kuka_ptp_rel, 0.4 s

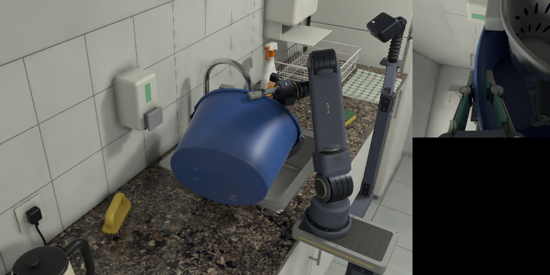R joints 35 20 -29 115 79 114 -59, 434 -132 1244, 60 80 -1, 16 -13 -98, 12. Camera -134 991 1877, 47 -71 -53, -84 -55 -1

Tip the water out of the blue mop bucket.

PTP_REL {A1 15.43, A2 6.31, A3 16.35, A4 -1.25, A5 2.74, A6 -0.18, A7 3.65}
GRIP(0.0)
